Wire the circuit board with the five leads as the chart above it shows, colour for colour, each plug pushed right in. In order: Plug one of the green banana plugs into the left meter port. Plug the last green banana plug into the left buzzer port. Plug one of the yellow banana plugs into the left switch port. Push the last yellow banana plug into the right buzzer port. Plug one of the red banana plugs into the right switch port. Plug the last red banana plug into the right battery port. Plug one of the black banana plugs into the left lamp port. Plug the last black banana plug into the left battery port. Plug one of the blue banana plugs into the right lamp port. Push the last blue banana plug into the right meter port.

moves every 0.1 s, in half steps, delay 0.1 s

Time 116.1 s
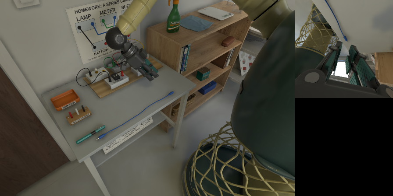C545 R507627414566575505493500600021e546520477

R534534492507458470500
R533534490511458472500
R533536490514458472500
R533534487515458474500e449506393
R533534487515460476500e454484364
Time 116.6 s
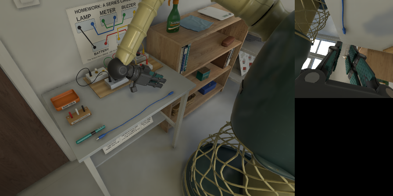C545 R516636412576552538456500590021e531529461

R529526488514468482500e466488383
R522520493512476486500e478506424
R512512499507484492500
hold
hold
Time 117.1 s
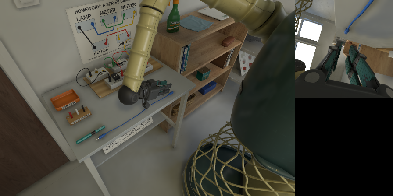C545 R523643410570535562434500575021e523529437

hold
R517520512498504501503
R531538521498506501500
R534544522498506501500e495526526
R526540518498506501500
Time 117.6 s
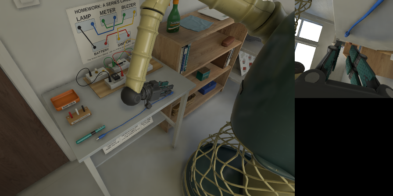C545 R526646412571535561435500576024e523530438

R517534510
R509524506
R504512502
hold
hold
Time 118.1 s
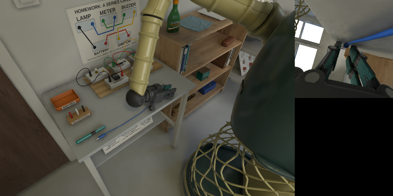C545 R530654415573536559437500578024e522535441

R503504500500500500476
hold
hold
R501504502497500500500
R500490507496500501500
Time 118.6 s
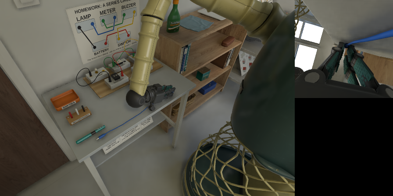C545 R530654415572535559437499578011e522535440

R499464518494500505500e524462532
R495444539491500512500e544436555
R491436564486500518500e565420579
R484440578483504523500e580420595
R468444580479510526500e589432608
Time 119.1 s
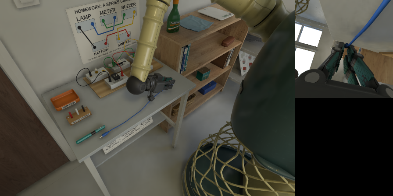C545 R529644423569546556437500577011e531523452

R448448567481520527500e584452597
R428454547482530529500e566472578
R414460532485536529500e552486561
R412464529486538528500e543492553
R416464528487538530500e541494547
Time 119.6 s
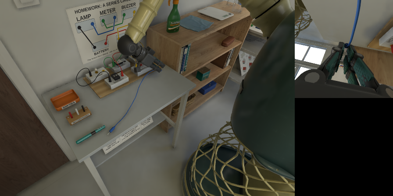C545 R514631439563571532455500589011e550512475

R418464527491538532500e539494541
R418464524493538533500
R419466522494538532500
R420470520497540532500
R425476517498540534500e526490518
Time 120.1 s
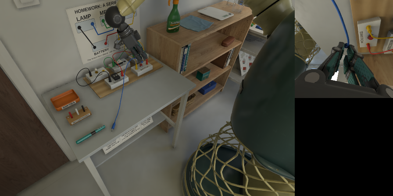C545 R491621446546589505489500599011e560510485

R428484514501538534500e524492515
R431492515504538535500e516488505
R433500511507540532500e508484494
R436508506510540533500e502480483
R437514503513538533500
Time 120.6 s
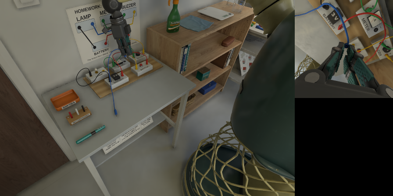C545 R474617451520598495521501598011e564507487

R436514501514538532500
R434514500516538531500
R434516500517538530500
R435518497519538528500e458472409
R436518496521538524500
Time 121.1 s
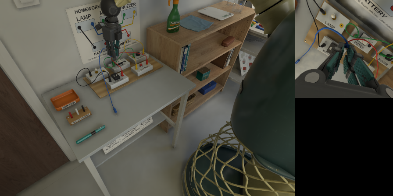C545 R454621452488599507557501582011e559500473

R444516495520532520500
R455512494516524515500
R472510496511516512500
hold
hold
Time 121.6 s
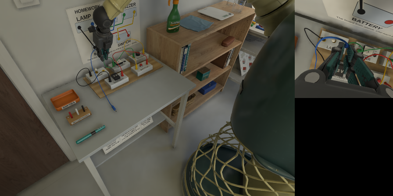C545 R441624452477594525576501565011e548497450

hold
hold
hold
R500502497
hold
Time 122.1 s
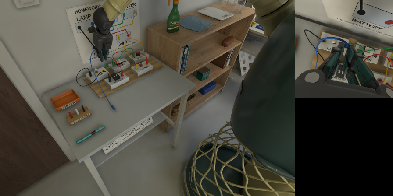C545 R441625452476593527577501564011e547497448

hold
hold
R500520500
R500540500
R498554501e477526500
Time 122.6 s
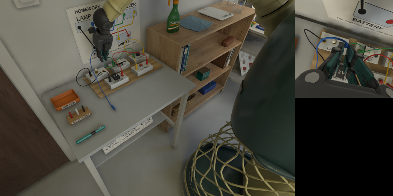C545 R441626452476593527577501564011e547497448

R498552501500500500500
R500550500
R499540498500500500500
R500524500
hold
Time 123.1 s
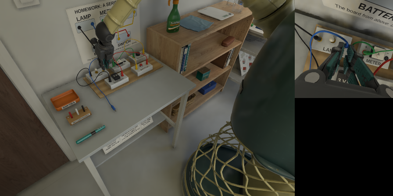C545 R440640452476593527577501564011e540504447

hold
hold
hold
hold
hold
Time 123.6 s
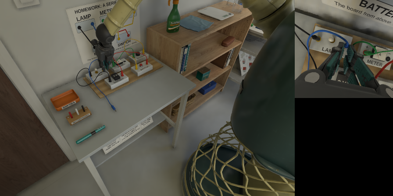C545 R440641452476593527577501564011e540505446

R500498500
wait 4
R500502497
R500506497
R499510498
R499512498
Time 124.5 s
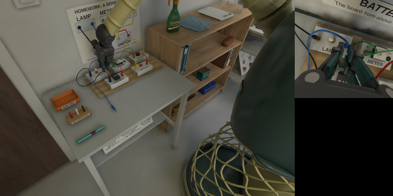C545 R440641452476593527577501564011e540505446

R500512500
R502512499
R502514499
R502516499
R499514498
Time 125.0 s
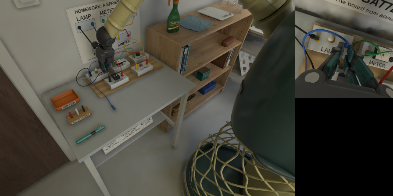C545 R440644452476593527577501564011e538506445

R499516498
R500520500499500498500
R500522500e494516512
R500522500
R500524500
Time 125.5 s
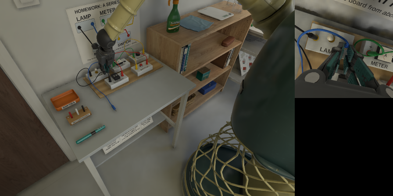C545 R440646452476593528577501564011e537507444

R500530500
R497502500499500498500
R498502501
R498502501496500498500
hold
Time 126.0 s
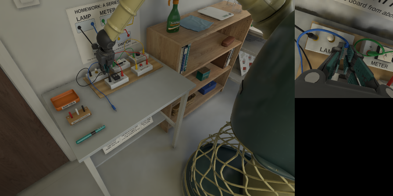C545 R440646452476593529577500563011e537507443

hold
hold
R500500500
hold
hold
hold
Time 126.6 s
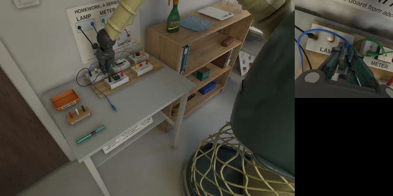C545 R440646452476593528577501564011e538507444

R500500500500500500516
hold
hold
hold
R502498499
R506474491499500498500
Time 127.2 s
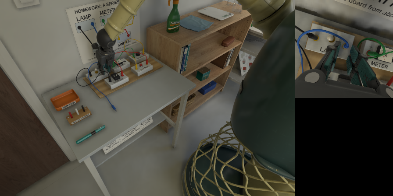C545 R440646452476593528577501564027e538507444

R514444482
R522418476e543446500
R524404469e551442504
R525402463494500495500e552450519
R523410455486500488500e546466538
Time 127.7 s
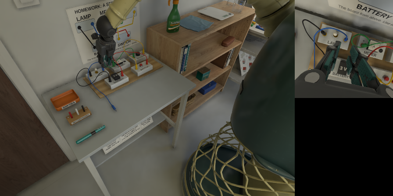C545 R445628446477593527577501564027e546497444

R520434447476502478500e527500565
R517460440465502471500e504536582
R513478438459502466500
R512482436458500464500
R512488436456500465500
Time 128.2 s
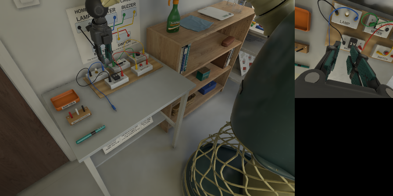C545 R450614430499600500578500562027e552498459

R511496439456502465500
R512510446456502465500e461588545
R510524450456502465500e457600543
R508544454456502465500
R506558455455502467500
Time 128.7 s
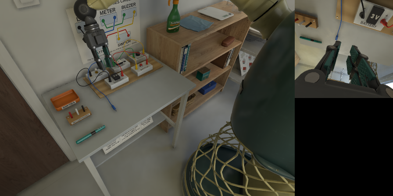C545 R453616415529588463579500561027e543518471

R506570458455502467500
R507578462455502467500
R505582464457502467500
R506580465459502469500e467642503
R505566471466502475500e477620500
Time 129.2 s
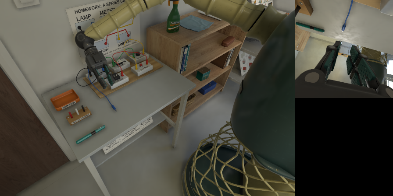C545 R454634404550555434580500560027e531551475

R504550479474502482500e485592496
R503526488486500491500
R502510493495500496500
hold
hold
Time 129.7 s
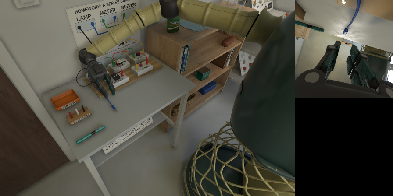C545 R455643400555538426580500560027e527571474

R506520485500504500496
R513540470500508500500
R515546466502508499500
R511540474503508500500
R508530484
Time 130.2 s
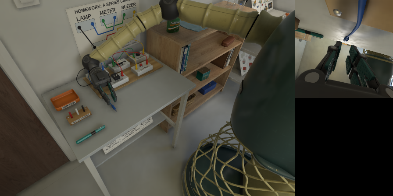C545 R457651395552539424583499556023e527573475

R504522492
R500512497
hold
hold
R500500497
R500496497
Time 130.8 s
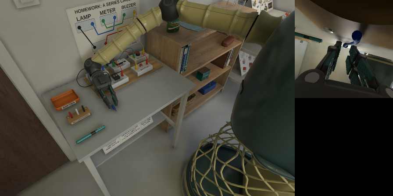C545 R458654393551539423584500555023e527574475

R499496496498498501500
R499496496498496501500
R500502497
R500506500
hold
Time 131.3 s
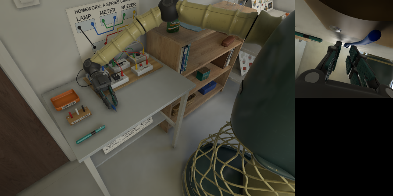C545 R458654392552539424583500556023e527574474

hold
hold
R500504500501498502477
hold
hold
hold
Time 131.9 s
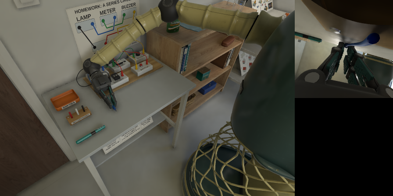C545 R458654392553539424582500557011e526575473

hold
hold
R501488502501500502500
R500462507505500504500e512468516
R501438522512500509500
R503430540518496514500
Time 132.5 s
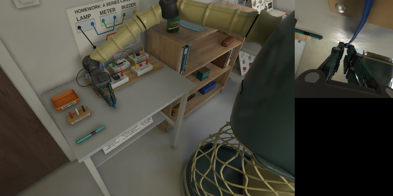C545 R458649394552542425582500557010e527572475

R504432558523492517500
R504440575530490520500
R507444585533488523500
R508446587531486524500e540406513
R507448585531486524500e542414513
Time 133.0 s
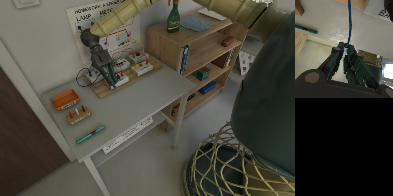C545 R459632412546567442578501563010e535546479

R507450585532488526500e547412512
R510452586532488529500e551412511
R514458588533486530500e556414510
R514468588534486532500e560418510
R514478588534486535500e564424512
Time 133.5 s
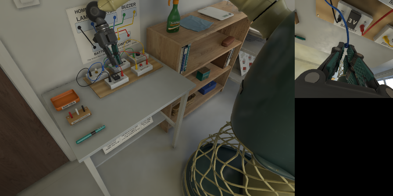C545 R462620436530590469569501572010e549523484

R515490586533486537500e567430512
R516502584533486537500e566436510
R518512580532486539500e562442508
R518518580530488540500e561444504
R519518578530488540500e557446499
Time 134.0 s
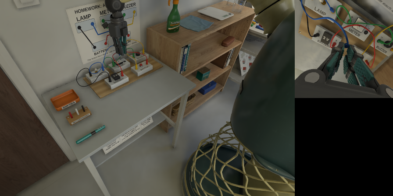C545 R466620458499600500559501580010e566506487

R519518578527488539500
R516518568524488535500
R513516550518490527500
R507510530510494517500
R504504512
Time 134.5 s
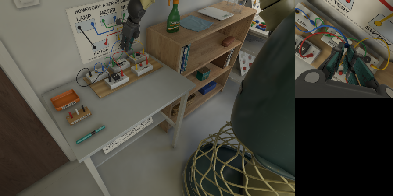C545 R471625476468593518551501586010e577493484

hold
R500500500
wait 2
R500516500e489506498
R499536498502500499500e477512493
R497550500e465516487
